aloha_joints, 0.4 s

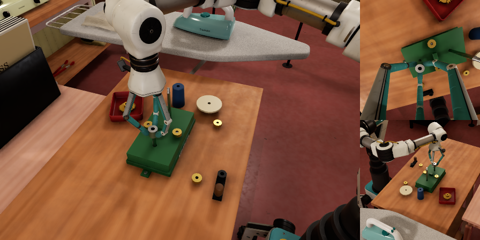R joints 107 18 -93 83 -81 91 19, 557 45 107, 0 0 -100, -69 -72 0, 19, tips 0 -16 198, 14 8 199, -14 8 199. Torso joints 244. Camera 286 424 598, 32 -64 -70, -90 -44 -1
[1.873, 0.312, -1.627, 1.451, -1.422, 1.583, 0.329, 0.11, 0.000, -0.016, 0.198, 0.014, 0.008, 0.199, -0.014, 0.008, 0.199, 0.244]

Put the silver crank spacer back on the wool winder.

[1.859, 0.314, -1.635, 1.459, -1.435, 1.568, 0.334, 0.03, 0.000, -0.005, 0.195, 0.000, 0.001, 0.194, 0.001, -0.001, 0.193, 0.244]
